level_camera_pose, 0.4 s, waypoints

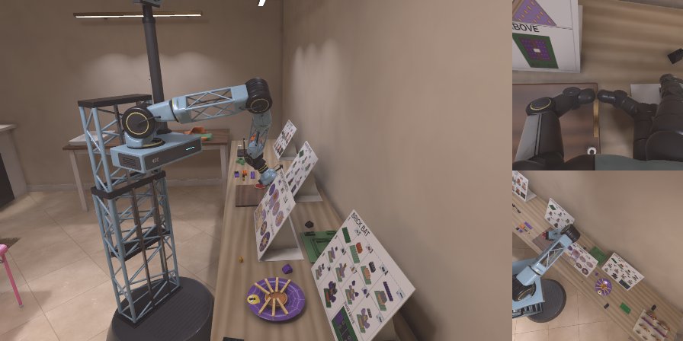R 137 728 1577, 58 81 -12, -3 -12 -99, 2, tips 0 -16 158, 30 110 168, 0 9 160, -30 110 168. Base. Camera 792, -1 34 94, 100 2 0
R534682644558581488497488401002t500500500i500500500m500500500r500500500 B500500500

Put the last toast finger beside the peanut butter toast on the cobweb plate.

R533667669558581488497488401000t500501499m500498498r500501500
